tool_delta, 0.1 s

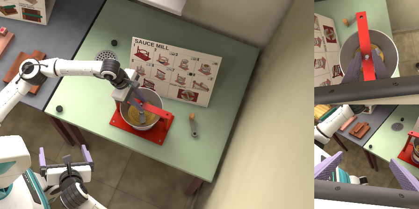R -289 1257 304, -32 67 67, 94 30 15, 128. L -29 1441 546, 42 89 -18, -39 0 -92, 28. Base. Camera 1651, 2 94 35, 100 -2 0

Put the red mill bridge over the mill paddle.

R500500500 L500500501500502499472 B500500500
